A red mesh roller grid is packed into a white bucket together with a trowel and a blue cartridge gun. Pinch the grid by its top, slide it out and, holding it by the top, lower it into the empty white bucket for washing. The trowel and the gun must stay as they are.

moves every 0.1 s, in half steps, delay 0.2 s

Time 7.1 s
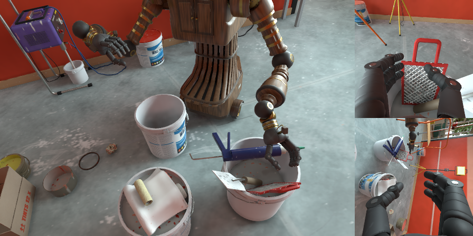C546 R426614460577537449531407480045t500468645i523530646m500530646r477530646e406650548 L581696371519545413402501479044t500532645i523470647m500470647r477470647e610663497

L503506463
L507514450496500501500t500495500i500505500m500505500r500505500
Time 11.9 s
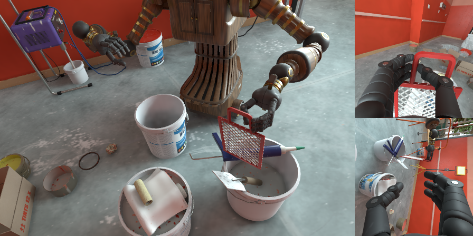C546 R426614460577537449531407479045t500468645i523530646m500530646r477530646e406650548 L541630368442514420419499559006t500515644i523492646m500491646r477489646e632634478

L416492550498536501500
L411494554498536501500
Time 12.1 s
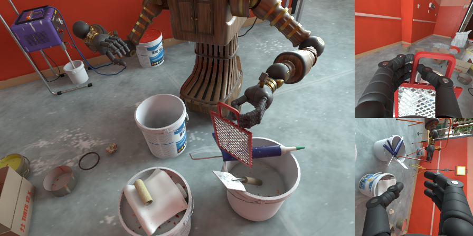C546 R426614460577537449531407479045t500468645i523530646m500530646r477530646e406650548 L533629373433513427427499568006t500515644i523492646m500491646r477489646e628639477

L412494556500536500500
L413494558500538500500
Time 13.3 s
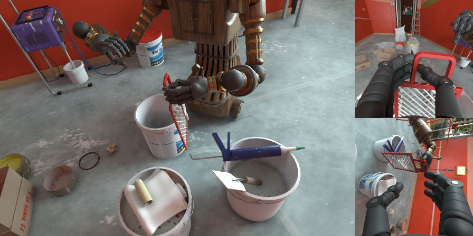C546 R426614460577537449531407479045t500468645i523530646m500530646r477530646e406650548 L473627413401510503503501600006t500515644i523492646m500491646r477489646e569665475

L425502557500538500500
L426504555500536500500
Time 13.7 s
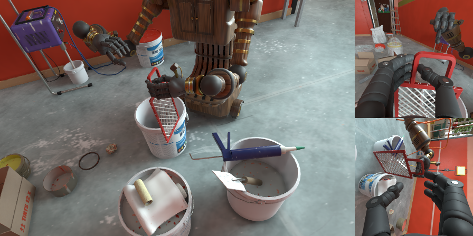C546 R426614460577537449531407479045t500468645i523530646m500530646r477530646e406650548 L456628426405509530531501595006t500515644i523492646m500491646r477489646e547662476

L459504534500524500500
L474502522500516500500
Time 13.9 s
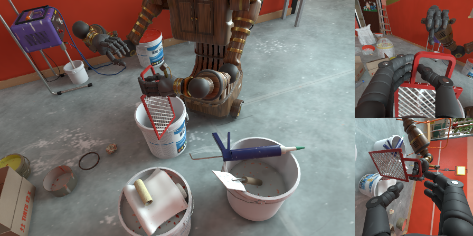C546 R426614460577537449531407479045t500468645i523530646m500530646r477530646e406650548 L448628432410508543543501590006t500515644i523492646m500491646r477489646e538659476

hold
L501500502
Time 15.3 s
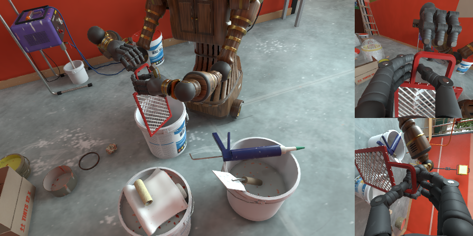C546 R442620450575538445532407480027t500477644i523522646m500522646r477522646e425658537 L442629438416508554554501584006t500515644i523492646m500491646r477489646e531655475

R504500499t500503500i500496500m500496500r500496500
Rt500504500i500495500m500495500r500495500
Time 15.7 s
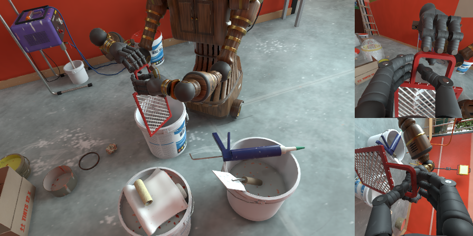C546 R444621448574538445532408480019t500481644i523518647m500518647r477518647e428658536 L442629438417508554555501584006t500515644i523492646m500491646r477489646e531655475

Rt500504500i500495500m500495500r500495500
Rt500505500i500495500m500495500r500495500
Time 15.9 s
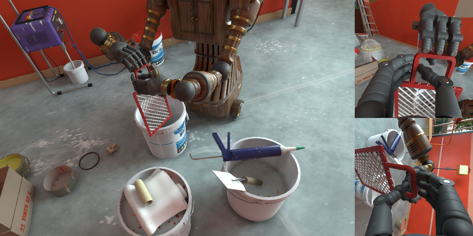C546 R444621448574538445532408480014t500483644i523515647m500515647r477515647e428658536 L442629438417508554555501584006t500515644i523492646m500491646r477489646e531655476

Rt500503499i500499499m500499499r500499499 Lt500473486i500514494r500517493
Rt500514494i500493497m500493497r500494497
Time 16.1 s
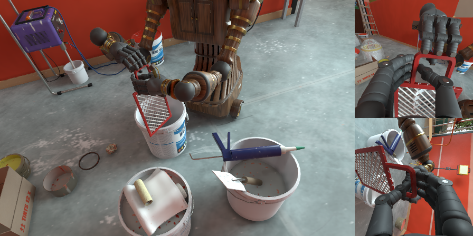C546 R444621448574538445532408480010t500484645i523513647m500512647r477512647e428658536 L442629438417508554555501584006t500515644i523492646m500491646r477489646e531655475

Rt500524487i500487494m500488494r500488494
Rt500530483i500483493m500484493r500484493 L500498500
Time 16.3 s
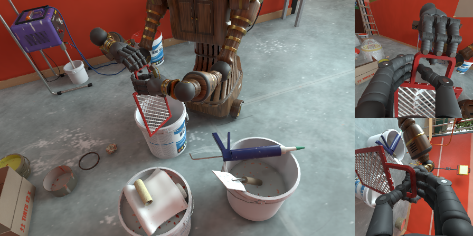C546 R444621448574538445532408480010t500485645i523513647m500512647r477512647e428658536 L442629438416508554555501584006t500515644i523492646m500491646r477489646e531655475

Rt500528483m500484493
R502498499i500483493
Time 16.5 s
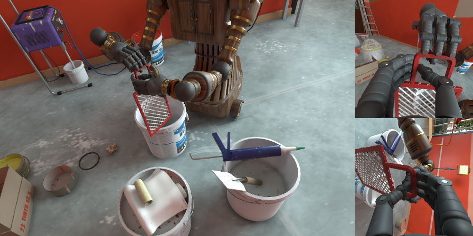C546 R444621448574538445532408480008t500486645i523512647m500512646r477511646e428658536 L442629438416508554555501584006t500515644i523492646m500491646r477490646e531655475

Rm500484493
Ri500483492
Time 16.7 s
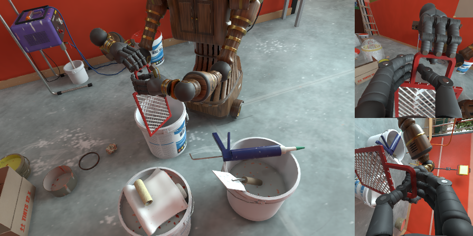C546 R444621448575538445532408480007t500487644i523512647m500512646r477511646e428658535 L442629438416508554554501584006t500515644i523492646m500491646r477489646e531655475

L500500500t500486494i500507497m500509496r500509496
Lt500501500i500501500m500501500r500501500
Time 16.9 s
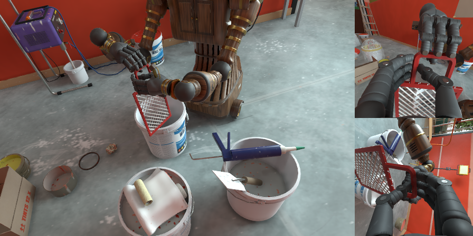C546 R444621448575538445532408480007t500487644i523512647m500512646r477511646e428658535 L442629438416508554554501584006t500515644i523492646m500491646r477489646e531655475

Lt500501500i500499500m500499500r500499500
Lt500502500i500497500m500497500r500497500
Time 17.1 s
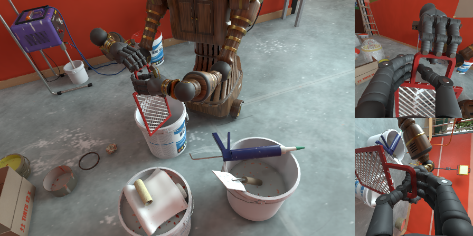C546 R444621448574538445532408480007t500487644i523512646m500512646r477511646e428658535 L442629438416508554555501584007t500515644i523492646m500491646r477489647e531655475

Lt500503500i500496500m500496500r500496500
Lt500506500i500490500m500491500r500492500
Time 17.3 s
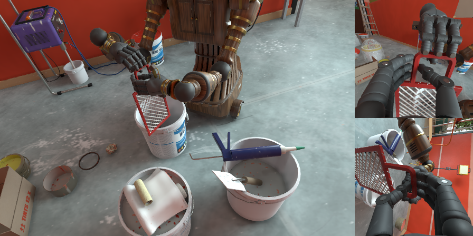C546 R444621448574538445532408480007t500487644i523512646m500512646r477511646e428658535 L441629438416508554555501584010t500517644i523491646m500489647r477488647e531655475

Lt500506500
L498500501t500502500i500493500
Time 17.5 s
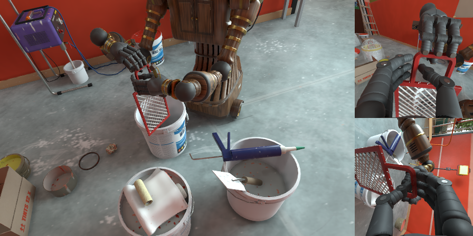C546 R445621448575538445532408480007t500487644i523512646m500512646r477511646e428658535 L442629438416508554554501584014t500519645i523489646m500487647r477486647e531655475

Lr500498500
hold
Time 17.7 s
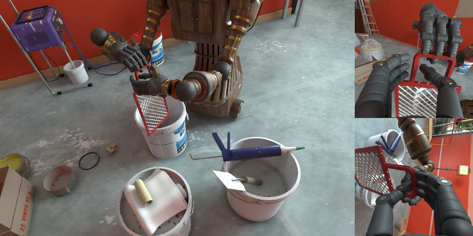C546 R445621448575538445532408480007t500487644i523512646m500512646r477511646e428658535 L442629438416508554554501584023t500522645i523482646m500482647r477481647e531655476

L507498495t500508500i500491500m500491500r500491499
L517498489t500510500i500489500m500489500r500490499
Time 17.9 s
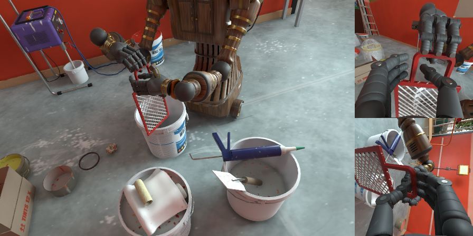C546 R444621448574538445532408480007t500487644i523512646m500512646r477511646e428658535 L442629438416508554555501584024t500522645i523481646m500480647r477480647e531655476

R502500510 L531496480r500491500
R506502528503498503500 L543494473
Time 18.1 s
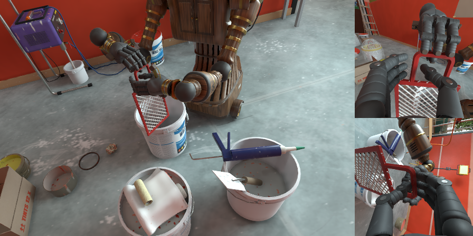C546 R444621448574538445532408480007t500487644i523512646m500512646r477511646e428658535 L442629437416508554555501584027t500523645i523479646m500479647r477478647e531655475

R507500553506496504500 L548494469
R507500576507496506500 L550494469
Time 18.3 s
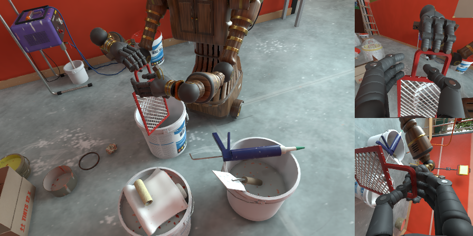C546 R445621450574538445533408480007t500487644i523512646m500512646r477511646e427658536 L446629435416509554554501584042t500530645i523471646m500470647r477471646e533655473

R504500592507496508500 L543494473
R503502601507496506500 L535494481
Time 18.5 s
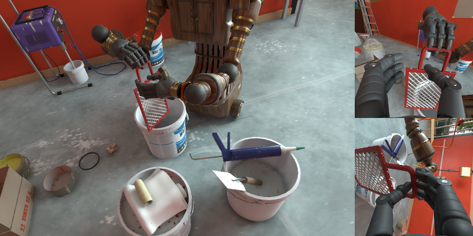C546 R445621454574540447534409478007t500487644i523512646m500512646r477511646e426659539 L451628432416508554554501584044t500531645i523470646m500470647r477470647e538655470

R503506599506496504500 L522496485
R502514591506496504500 L510500492
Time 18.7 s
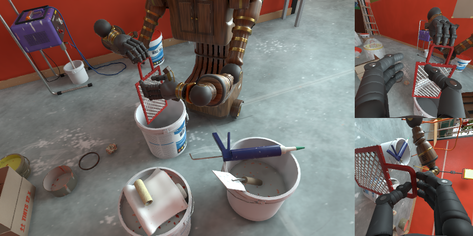C546 R446621467573545449538411476007t500487644i523512646m500512646r477511646e421660548 L456628429417508554555501584045t500532645i523470646m500469647r477470647e542655468

R501518577506496504500 L504498499
R500520558503496503500t500527485m500483492r500483492
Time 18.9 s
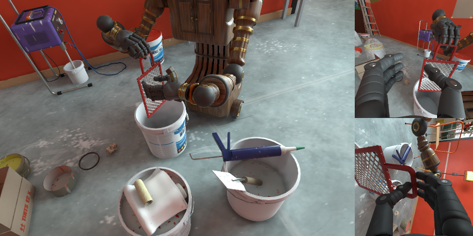C546 R446622475573547450539412475007t500487644i523512646m500512646r477511646e413659560 L458628427416508554555501584045t500532645i523470646m500469647r477470647e544654466

R501516536
R499508515
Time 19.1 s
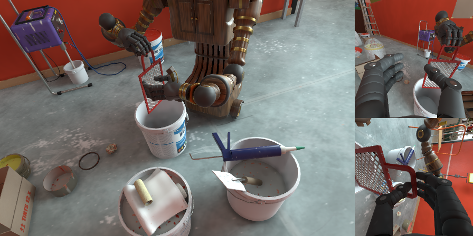C546 R446624484573549452541413473007t500487644i523512646m500512646r477511646e406655573 L458627427416508554554501584045t500532645i523470646m500469647r477470647e544654466

R500502504
hold
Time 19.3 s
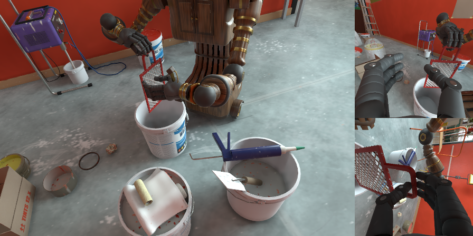C546 R446626489573550453542413473007t500487644i523512646m500512646r477511646e402652581 L459627427416508554554501584045t500532645i523470646m500469647r477470647e544654466

hold
hold
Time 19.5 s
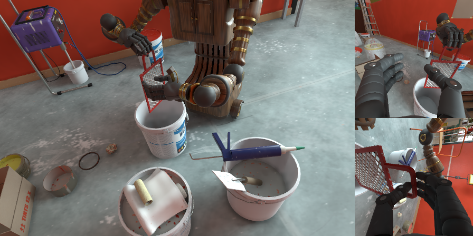C546 R446627489573550453542413473007t500487644i523512646m500512646r477511646e402651583 L458627427416508554554501584045t500532645i523470646m500469647r477470647e544654466

hold
R499498503 L501498502
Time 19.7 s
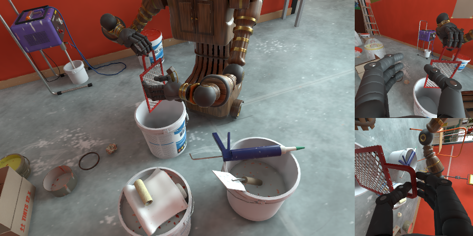C546 R446627489573550453542413473007t500487644i523512646m500512646r477511646e402651583 L458627427416508554554501584045t500532645i523470646m500469647r477470647e544654466

hold
L498500501
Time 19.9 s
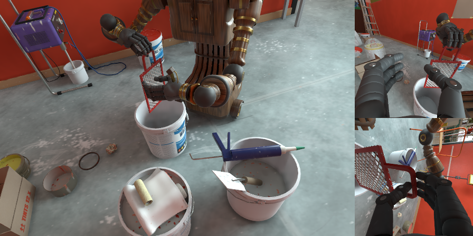C546 R446627489573550453542413473007t500487644i523512646m500512646r477511646e402651583 L459628427416508554554501584045t500532645i523470646m500469647r477470647e544654466

R498500501
L498498501
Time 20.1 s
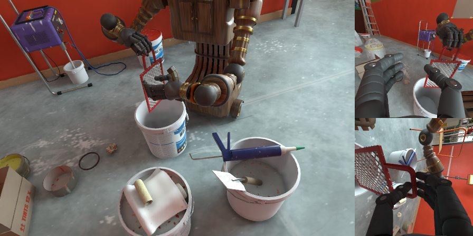C546 R446626489573550453542413473007t500487644i523512646m500512646r477511646e401651583 L459627427416508554554501584045t500532645i523470646m500469647r477470647e544654466

R500500500
R505516496501500502500
